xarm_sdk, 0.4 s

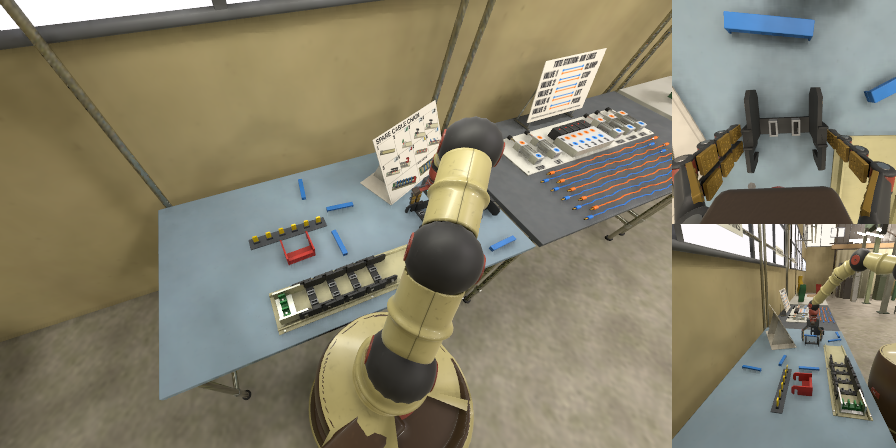R 381 -560 853, -1 0 -100, -98 22 1, 124. Base. Camera 35 140 1732, 48 -34 -81, -59 -81 0
arm.set_servo_cartesian([381.4, -559.8, 852.6, 179.5, 0.1, -102.7])
arm.set_gripper_position(801)
base.move(0.0, 0.0, 0.0)

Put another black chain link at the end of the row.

arm.set_servo_cartesian([382.2, -559.4, 852.6, 179.9, -0.1, -102.7])
arm.set_gripper_position(653)
base.move(0.1, 0.0, 0.0)
